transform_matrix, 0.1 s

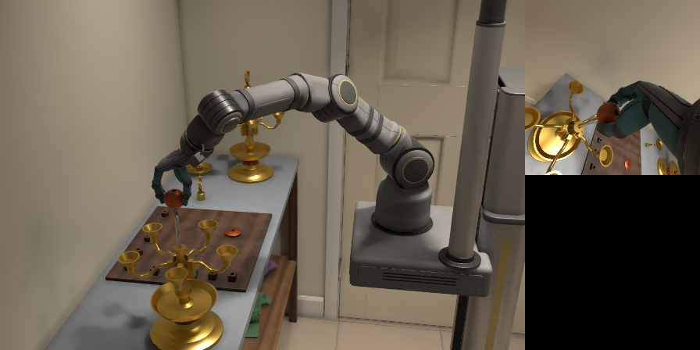R 521 329 327, 0 -1 -100, 97 -23 0, 32, tips 13 17 104, 20 61 105, 5 62 105. Base. Camera 146 1336 857, 17 -89 -42, -98 -18 -2
matrix: 0.229 0.973 0.000 0.521 0.973 -0.229 -0.009 0.329 -0.009 0.002 -1.000 0.327; gripper: 0.032; thumb: 0.013 0.017 0.104; index: 0.020 0.061 0.105; middle: 0.005 0.062 0.105
base: 0.000 0.000 0.000

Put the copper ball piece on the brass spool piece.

matrix: 0.229 0.973 0.000 0.520 0.973 -0.229 -0.009 0.330 -0.009 0.002 -1.000 0.323; gripper: 0.018; thumb: 0.014 0.035 0.100; index: 0.019 0.053 0.103; middle: 0.005 0.054 0.103
